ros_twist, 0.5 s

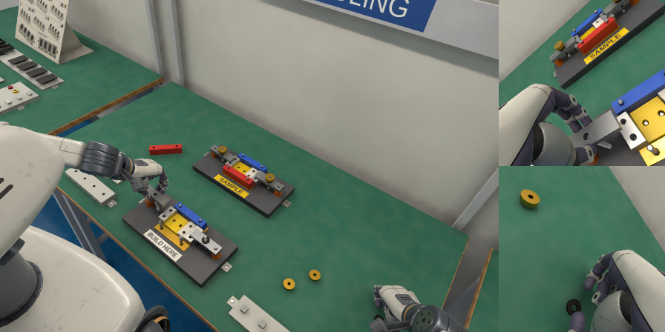R 436 -497 14, 0 0 -100, 91 42 0, 17, tips 17 24 106, 17 69 108, 6 44 74, -10 41 66, -22 39 59. L 474 159 99, 0 0 -100, -97 26 0, 20, tips 15 -32 124, 24 -67 125, 6 -67 125, -11 -42 56, -22 -42 51. Base. Camera -2 -305 832, 66 26 -70, 40 -92 4

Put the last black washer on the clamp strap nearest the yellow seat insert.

right_twist: {linear: {x: -0.004, y: 0.000, z: -0.033}, angular: {x: -0.02, y: 0.00, z: 0.00}}
right_gripper: {position: 0.017}
right_thumb: {thumb_x: 0.000, thumb_y: 0.000, thumb_z: 0.000}
right_index: {index_x: 0.000, index_y: 0.000, index_z: 0.000}
right_middle: {middle_x: 0.000, middle_y: 0.000, middle_z: 0.000}
right_ring: {ring_x: 0.000, ring_y: 0.000, ring_z: 0.000}
right_little: {little_x: 0.000, little_y: 0.000, little_z: 0.000}
left_twist: {linear: {x: -0.004, y: 0.001, z: -0.005}, angular: {x: -0.02, y: 0.00, z: 0.00}}
left_gripper: {position: 0.005}
left_thumb: {thumb_x: 0.000, thumb_y: 0.000, thumb_z: 0.000}
left_index: {index_x: 0.000, index_y: 0.000, index_z: 0.000}
left_middle: {middle_x: 0.000, middle_y: 0.000, middle_z: 0.000}
left_ring: {ring_x: 0.000, ring_y: 0.000, ring_z: 0.000}
left_little: {little_x: 0.000, little_y: 0.000, little_z: 0.000}
cmd_vel: {linear: {x: 0.000, y: 0.000}, angular: {z: 0.000}}
